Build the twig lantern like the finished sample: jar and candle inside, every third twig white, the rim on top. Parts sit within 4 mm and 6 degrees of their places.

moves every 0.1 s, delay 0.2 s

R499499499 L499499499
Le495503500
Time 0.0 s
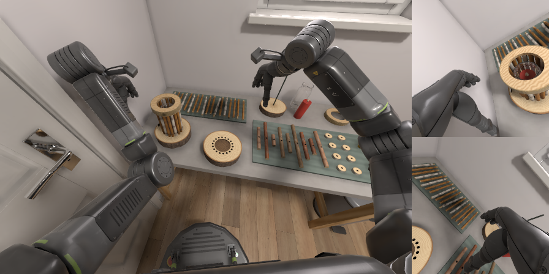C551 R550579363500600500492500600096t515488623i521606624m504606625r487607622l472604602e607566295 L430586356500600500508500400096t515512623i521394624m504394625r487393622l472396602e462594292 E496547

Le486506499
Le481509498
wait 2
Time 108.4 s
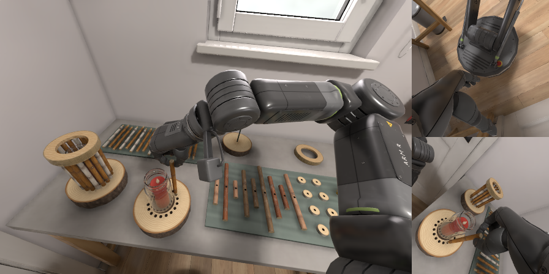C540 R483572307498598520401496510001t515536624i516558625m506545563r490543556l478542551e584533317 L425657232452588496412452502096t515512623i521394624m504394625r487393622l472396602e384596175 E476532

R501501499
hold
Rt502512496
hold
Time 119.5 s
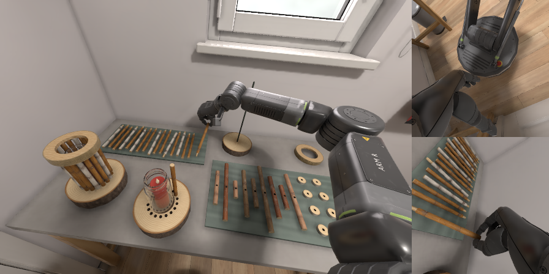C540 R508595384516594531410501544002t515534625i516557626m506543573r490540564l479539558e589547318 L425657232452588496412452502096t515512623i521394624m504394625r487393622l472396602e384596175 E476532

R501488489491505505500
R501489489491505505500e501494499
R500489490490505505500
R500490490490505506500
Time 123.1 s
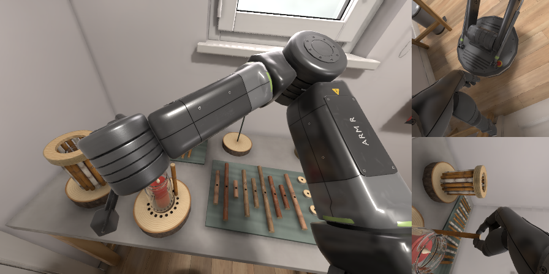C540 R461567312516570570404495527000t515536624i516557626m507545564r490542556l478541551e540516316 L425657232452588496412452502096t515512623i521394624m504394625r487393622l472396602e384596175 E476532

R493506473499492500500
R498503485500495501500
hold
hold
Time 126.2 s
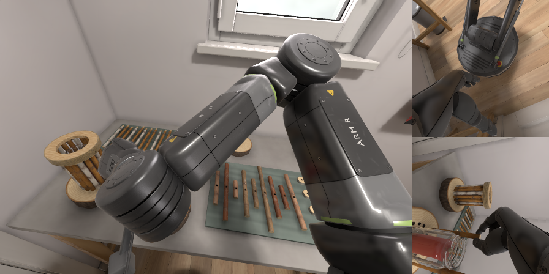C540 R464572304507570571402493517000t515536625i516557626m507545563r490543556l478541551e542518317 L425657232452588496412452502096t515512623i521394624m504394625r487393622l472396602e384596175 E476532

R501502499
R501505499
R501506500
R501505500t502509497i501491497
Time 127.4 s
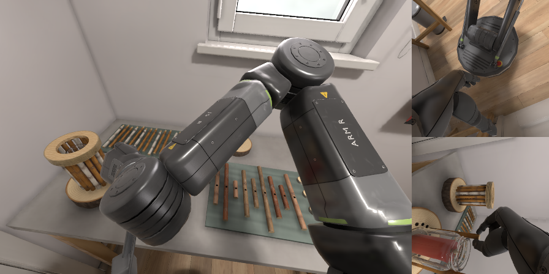C540 R464575304507570571402493517005t515533625i516560626m507545563r490543556l478541551e540519318 L425657232452588496412452502096t515512623i521394624m504394625r487393622l472396602e384596175 E476532

Rm500499504r500499503l500499503
R502497500m500499507r500499506l501499506
R502490500r500499505l500500504
R502482501m500501504r500500504l500500503
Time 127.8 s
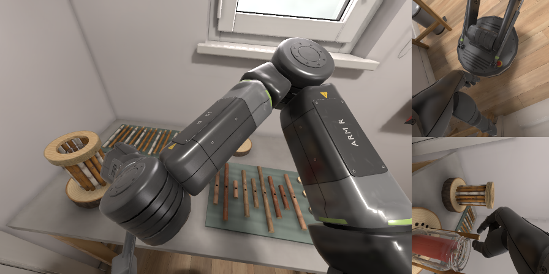C540 R464575304507570571402493517008t515531625i515563626m507544567r490541560l478540554e541519318 L425657232452588496412452502096t515512623i521394624m504394625r487393622l472396602e384596175 E476532

R505479508498499500500t500501500m500500502r500500502l500500502
R509482518495498500500i500499500m500500502r500500502
R516491533491498500500
R522502544489498500500m499500502
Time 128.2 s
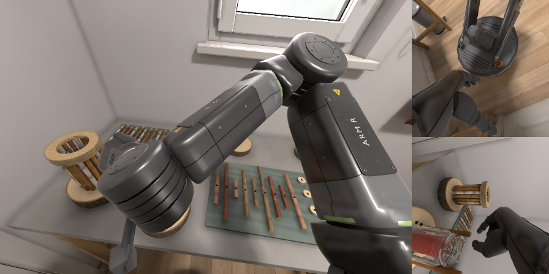C540 R466568307507572569402494516007t515531625i515563626m507543572r490541564l478540558e548518318 L426657232452588496412452502096t515512623i521394624m504394625r487393622l472396602e385596175 E476532

R524513548488497500500r500500501l501499501e558527505
R523522547488497500500
R521529543488497500500
R521533541488497500500
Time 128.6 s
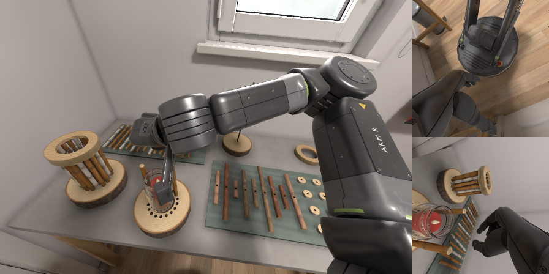C540 R474572325505582557401496514006t515532625i515562626m506543574r490540566l479539559e570528320 L425657232452588496412452502096t515512623i521394624m504394625r487393622l472396602e384596175 E476532

R520535541489497500500
R520535541489497500500
R519535540488497500500
R519535540488497500500
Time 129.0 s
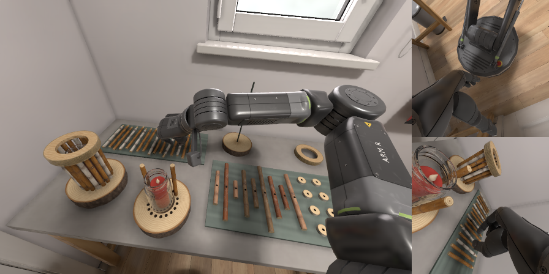C540 R482587341503591542400499510006t515532625i515562626m506543574r490540566l479539560e582540319 L425657232452588496412452502096t515512623i521394624m504394625r487393622l472396602e384596175 E476532

R518536537489497500500e508517499
R516537532491498500500e502516501
R511534521494499500500e499515502
R505528510e500513501
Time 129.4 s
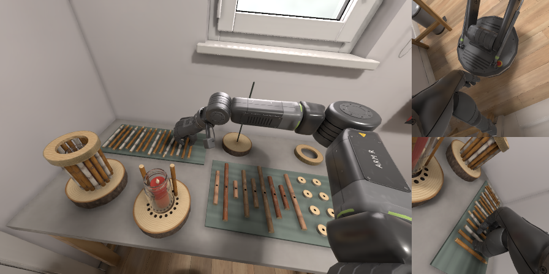C540 R488600354502596529400500507006t515532625i515562626m506543574r490540566l479539560e585546319 L425657232452588496412452502096t515512623i521394624m504394625r487393622l472396602e384596175 E476532

R501515502
hold
hold
hold
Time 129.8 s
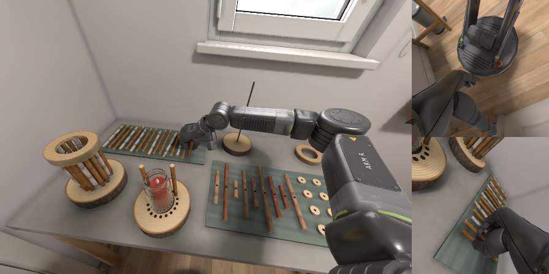C540 R490610358502597525400500506006t515532625i515562626m506543574r490540566l479539560e585551320 L425657232452588496412452502096t515512623i521394624m504394625r487393622l472396602e384596175 E476532

R501499499
hold
hold
hold
R500499498
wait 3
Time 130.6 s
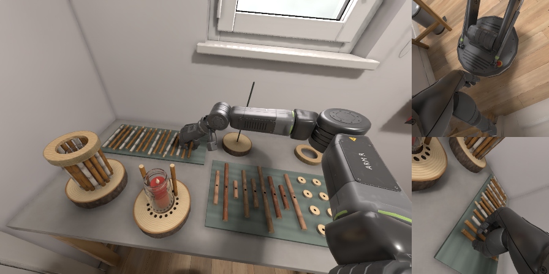C540 R490610357502597525400500506006t515532625i515562626m506543574r490540566l479539560e585551320 L425657232452588496412452502096t515512623i521394624m504394625r487393622l472396602e384596175 E476532

R500505498
R500512496500499500500
R501514495
R502510496
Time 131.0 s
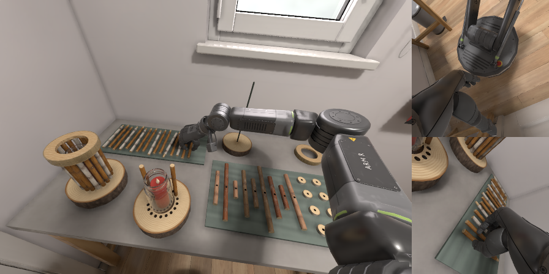C540 R490612357502597525400501506006t515532625i515562626m506543574r490540566l479539560e585552320 L425657232452588496412452502096t515512623i521394624m504394625r487393622l472396602e384596175 E476532

R502505498
hold
hold
Rt500503500i501495500
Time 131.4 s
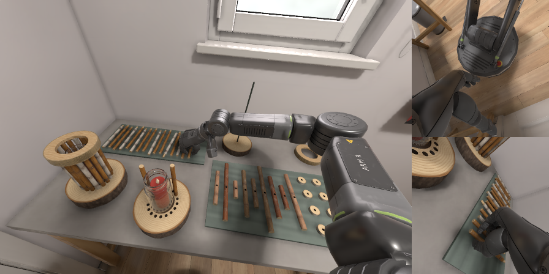C540 R490615356502597525400501505006t515532625i515562626m506543574r490540566l479539560e585553320 L425657232452588496412452502096t515512623i521394624m504394625r487393622l472396602e384596175 E476532

Rt500506500i501493500
Ri501492500
Rt500506500i501492499
Rt500504499i500494498r500500499
Rt500504498m501500498r500500498l500501498
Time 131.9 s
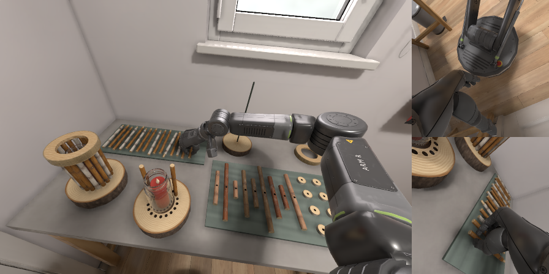C540 R490615356502597525400500505000t515535625i516557627m506543574r490540566l479539560e585553320 L425657232452588496412452502096t515512623i521394624m504394625r487393622l472396602e384596175 E476532

R501500498m501500497r500500497l500500498
R501500491l500500498
R500500483m500500497r500500498l500500498
R499500478
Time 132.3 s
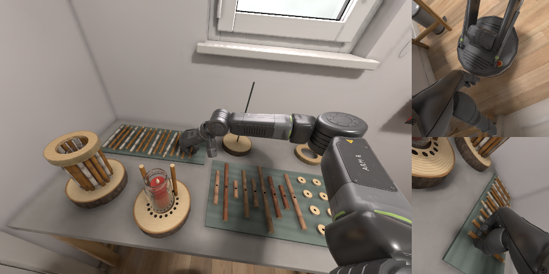C540 R490615356502597525400500505000t515536624i516556626m507543572r490540564l479539558e585553320 L425657232452588496412452502096t515512623i521394624m504394625r487393622l472396602e384596175 E476532

R499500478
R499500484
R500500491t501502499i500497499
R500500496t500501500i500499500
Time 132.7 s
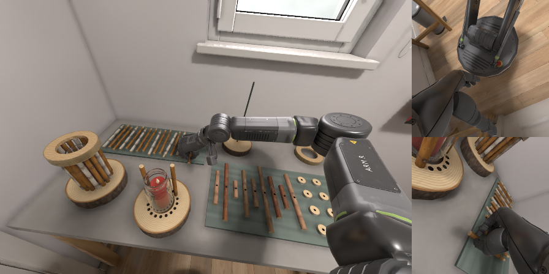C540 R490615347502597526400501505000t514536624i516555626m506544570r491540562l479539556e587553319 L425657232452588496412452502096t515512623i521394624m504394625r487393622l472396602e384596175 E476532

Rt500499500i500501500
Rt500499500i500502500
Rt501498500i500502500
Rt501497500i500503500
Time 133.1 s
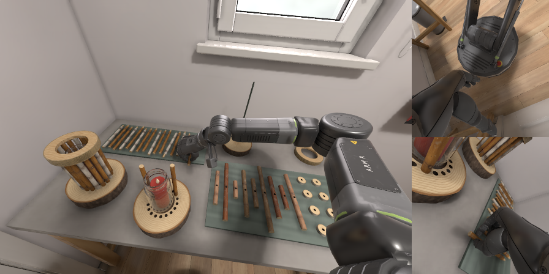C540 R490615346502597525400501505000t514535624i516556626m506544569r491540562l479539556e587553319 L425657232452588496412452502096t515512623i521394624m504394625r487393622l472396602e384596175 E476532

Rt501495500i499506500m500500501r500500501l500500501
Rt501495500m500500502r500500502l500500502
Rt500498500
Rt501501500m500500502r500500502l500500502
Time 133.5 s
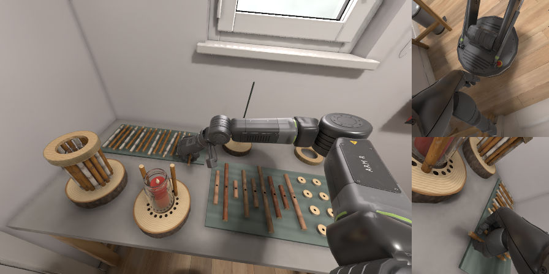C540 R490615346502597525400501505007t515530624i515561626m507544570r491540563l479539557e587553319 L425657232452588496412452502096t515512623i521394624m504394625r487393622l472396602e384596175 E476532

R501498498t500502500i500500499m500500502r500500502
R500498493m500500502
R500498488t500501500m500500502e502496499
R500501490
R500503495
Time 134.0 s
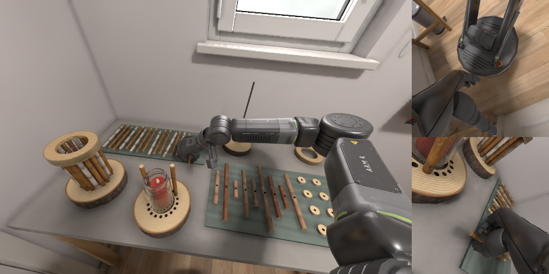C540 R489615345502597525400501505007t515531624i515562625m507544573r491540566l478539559e588553318 L425657232452588496412452502096t515512623i521394624m504394625r487393622l472396602e384596175 E476532

R500504499
hold
R501500500
hold
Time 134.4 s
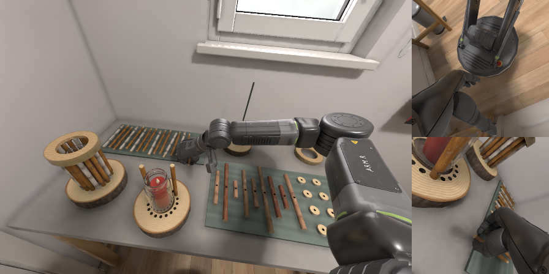C540 R489617343502597525400501505007t515531624i515562625m507544574r491540566l478539559e588553319 L425657232452588496412452502096t515512623i521394624m504394625r487393622l472396602e384596175 E476532

hold
R500500499
Rt500502500i500499500
Rt500504500i500497500
Rt500504500
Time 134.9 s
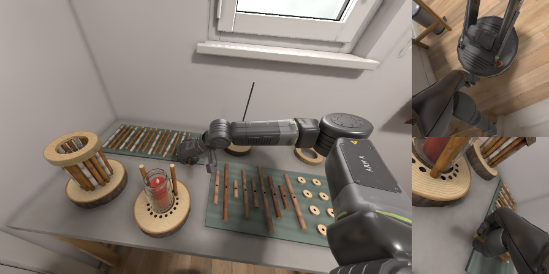C540 R489617343502597525400501505006t515532624i515562625m507544574r491540566l478539559e588553319 L425657232452588496412452502096t515512623i521394624m504394625r487393622l472396602e384596175 E476532

Rt500504500i500497500
Rt500504500i500497500
Rt500501500i500499500
Rm500500499r500500499
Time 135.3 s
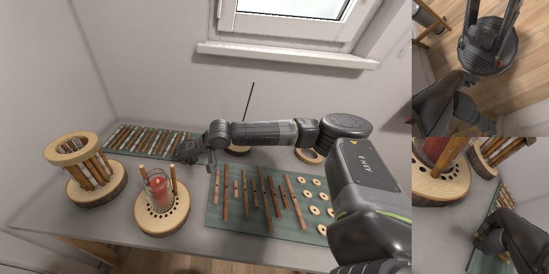C540 R489617343502597525400501505002t515535625i516560625m507544574r491540566l478539559e588553319 L425657232452588496412452502096t515512623i521394624m504394625r487393622l472396602e384596175 E476532

R501497500501500500500m500500498l501500499
R501493500t500503499i500497499r499500498
R501486501503500500500m500500498
R500481502504500500500l500500499
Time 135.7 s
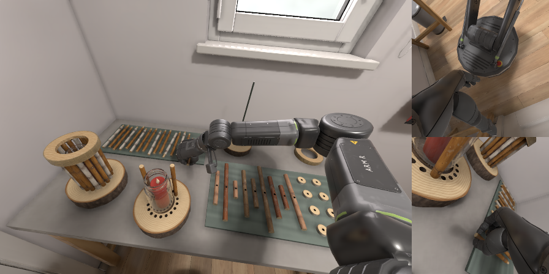C540 R489616343502597526400501505002t515535625i516560625m507544573r491540565l479539559e588553319 L425657232452588496412452502096t515512623i521394624m504394625r487393622l472396602e384596175 E476532

R500479503504500500500i500498500
R501479504504500500500
R501479505505500500500
R500480506506500500500
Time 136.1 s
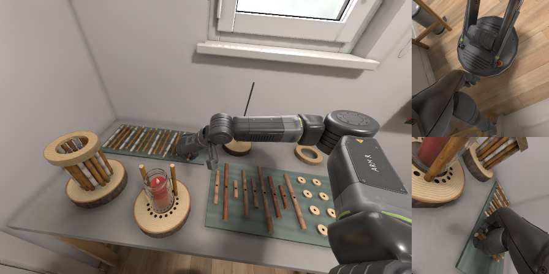C540 R490608345502595531400500505001t515536624i516560626m507544572r490540564l479539558e589550318 L425657232452588496412452502096t515512623i521394624m504394625r487393622l472396602e384596175 E476532

R500481507506500499500
R501483507506500499500
R501483507507500500500
R501484507508500500500e500493499
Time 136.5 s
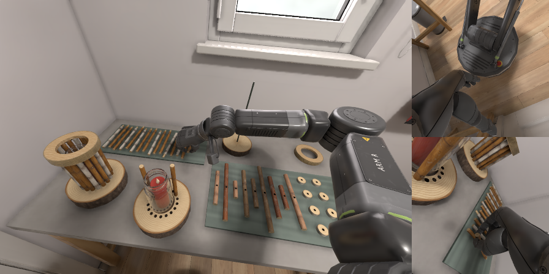C540 R490601348503592539400501505001t515536624i516560626m507544572r490540564l479539558e589547318 L425657232452588496412452502096t515512623i521394624m504394625r487393622l472396602e384596175 E476532

R501485508508500500500e500492499
R500486508508500499500
R501487508508500499500
R501487508509500500500
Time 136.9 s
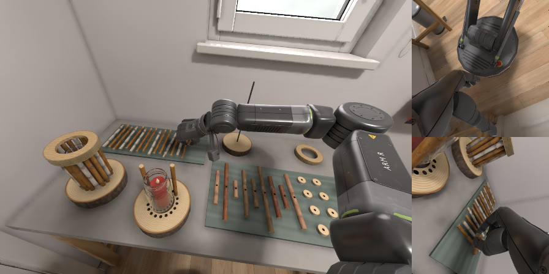C540 R490595352503587549400500505001t515536624i516560626m507544572r490540564l479539558e589545317 L425657232452588496412452502096t515512623i521394624m504394625r487393622l472396602e384596175 E476532

R501488508510500500500
R501490508510500499500
R501491508511500499500
R501492508511500500500
